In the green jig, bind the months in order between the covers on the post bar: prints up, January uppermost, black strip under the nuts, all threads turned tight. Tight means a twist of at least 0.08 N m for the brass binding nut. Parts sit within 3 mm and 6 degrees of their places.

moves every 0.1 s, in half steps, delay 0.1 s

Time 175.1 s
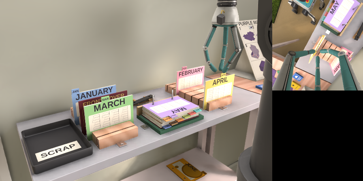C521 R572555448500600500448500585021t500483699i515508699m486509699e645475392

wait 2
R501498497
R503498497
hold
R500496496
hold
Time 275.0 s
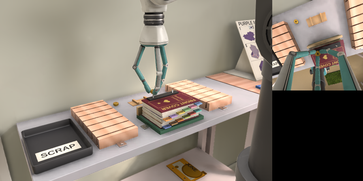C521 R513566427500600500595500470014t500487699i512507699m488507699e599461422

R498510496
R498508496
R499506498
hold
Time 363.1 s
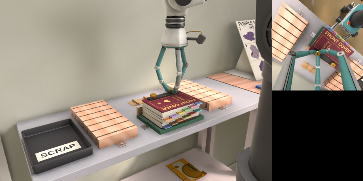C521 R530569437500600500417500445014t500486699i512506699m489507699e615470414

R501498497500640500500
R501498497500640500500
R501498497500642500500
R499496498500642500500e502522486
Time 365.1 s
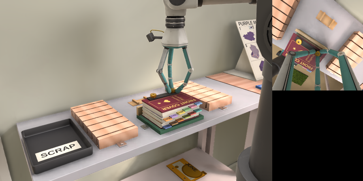C521 R530570437500600500578500563018t500484699i513508699m487507699e615488403

R498498496500362500500m498502500
R499496498500360500500i503501500m497501500e507462525
R501496497500360500500t500499500m498501500
R501496497500360500500i502501500m498501500
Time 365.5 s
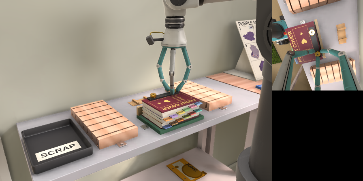C521 R530570437500600500512500599024t500481699i515509699m484509699e615483407

R501498497500360500500
R499498498500360500500t500499501
R501498497500360500500e500466520
R498498496500360500500
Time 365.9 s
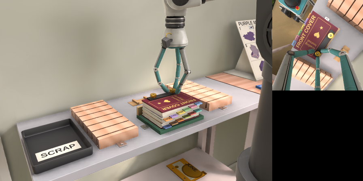C521 R530570437500600500436500577027t500480699i517510699m483510699e616478410

R499496498500360500500
R498498496500360500500
R501496497500360500500
R499496498500360500500
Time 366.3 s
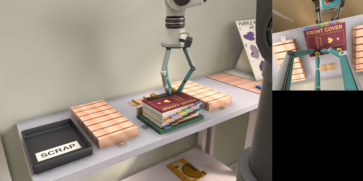C521 R530570437500600500400500507027t500480700i517510699m483510699e615473413

R499498498500360500500e498470514
R498498496500360500500
R499498498500360500500
R501498497500360500500
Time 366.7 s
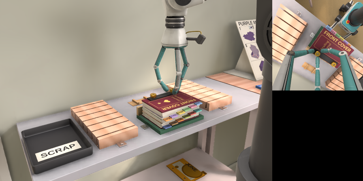C521 R530569437500600500426500433027t500480700i517510699m483510699e615469415

R500498496500360500500
R498498496500360500500
R498496496500360500500e495474513
R499496498500360500500
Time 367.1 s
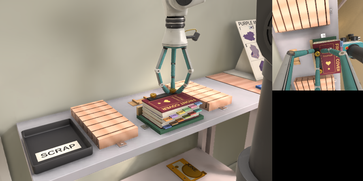C521 R530570437500600500498500400027t500480700i517510699m483510699e614465417

R501496497500358500500
R501498497501360502500
R499498498501382502500t500506500i497498501m503498501
R499498498501426502500
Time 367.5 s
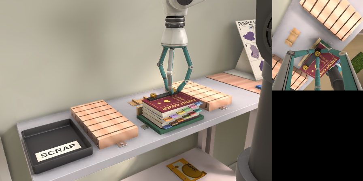C521 R531569437500600500571500430027t500480700i517510699m483510699e613461419

R498498496500466500500t500506500i496498500m504498500
Rt500501500i495497500m505497500
Ri495497500m505497500
Ri499500500m501500500
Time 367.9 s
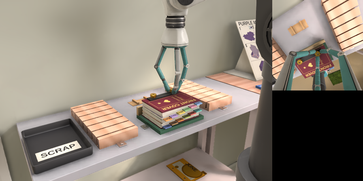C521 R530569437500600500590500456018t500485700i513508700m486508700e613460419

Rt500508498i494497498m507497497
Rt500513495i488493494m513493494
Rt500516494i482490492m518490492
hold
hold
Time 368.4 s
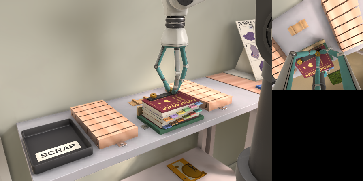C521 R530570437500600500590500456014t500487699i512507699m488507699e613460419

R499496498500506500500m517489492
R499496498500542500500t500515495i482489492m518488492e502500499
R499496498500586500500
R500496496502618499500
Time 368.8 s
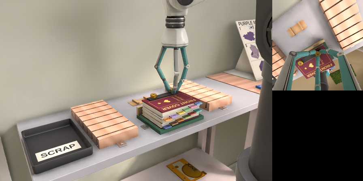C521 R530570437500600500584500446014t500487699i512507699m488507699e613460419

R500496496502632499500
R500496496500636500500
R499498498500638500500
R499498498500638500500e507518490
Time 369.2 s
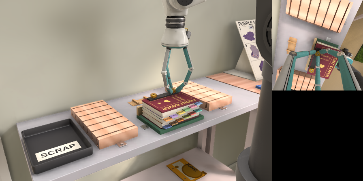C521 R530569437500600500525500403014t500487699i512506699m489507699e614463418

R499498498500638500500
R498498496500638500500
R498498496500638500500
R498498496500636500500i480490492m517487492
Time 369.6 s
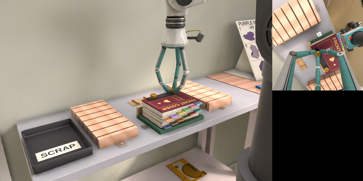C521 R530570437500600500448500415014t500487699i512506699m489508699e615467416

R498496496500636500500
R499496498500638500500e504520489
R499496498499638498500
R499498498500638500500
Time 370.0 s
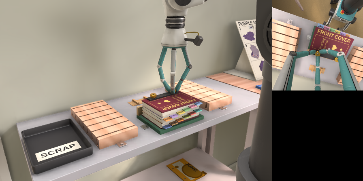C521 R530570437500600500403500477014t500487699i512507699m488507699e615471414

R499498498500638500500
R501498497500638500500
R501498497500638500500
R501498497500636500500e502522486
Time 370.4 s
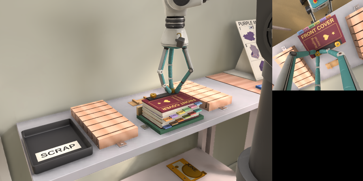C521 R530570437500600500416500554014t500487699i512506699m489507699e616475411

R498498496500632500500i480491492m517485492
R499498498500608500500
R499498498500580500500
R501498497500558500500
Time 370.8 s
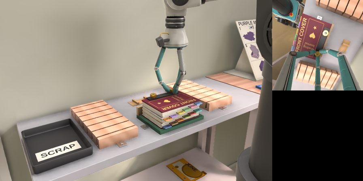C521 R530570437500600500471500596014t500487699i512506699m489507699e616480409

R499498498499548498500
R499498498500544500500i479493492m515485492
R498498496500544500500i478494492m514484492
R498498496500544500500
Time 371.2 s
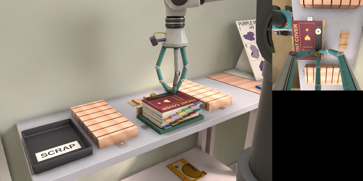C521 R530570437500600499499501600014t500487699i513505699m490508699e616482408

R498498496500544500500m514483492
R499498498500544500500
R499498498502542499500i477495492
R499498498502530499500i477496491m513481492
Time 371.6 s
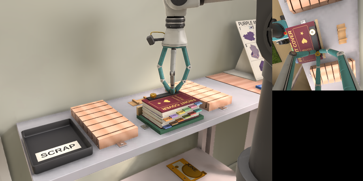C521 R530570437500600499524501597014t500487699i513505699m490509699e616484406

hold
R501498497500506500500i478498492m513479492
hold
R501498497500502500500i478499493m513478492
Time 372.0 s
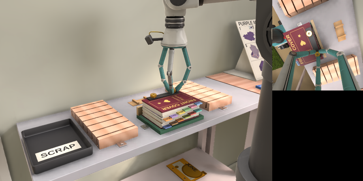C521 R530570437500600500534500594014t500487699i512504699m489509699e615485405

hold
Rt501515495i477500492m512477491
R501498497500508500500t501522492i468495487m521472486
R501498497500522500500t501526489i463492483m526469482e502498499
R501498497500536500500t501527489m527468482
